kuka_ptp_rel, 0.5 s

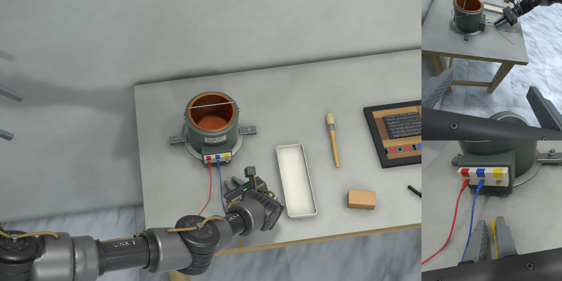R joints 55 45 -84 35 -30 51 -143, 633 -436 18, 45 70 -56, 84 -54 0, 15. L joints 87 43 -80 143 -52 -22 -61, 419 59 316, 31 -72 -62, -90 -43 4, 110. Torso joints 815. Camera -135 -824 1567, 47 27 -84, 45 -89 -4

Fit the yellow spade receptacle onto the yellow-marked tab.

R: PTP_REL {A1 -0.01, A2 -0.40, A3 -0.36, A4 -0.83, A5 0.29, A6 0.55, A7 0.04}
R: GRIP(0.0)
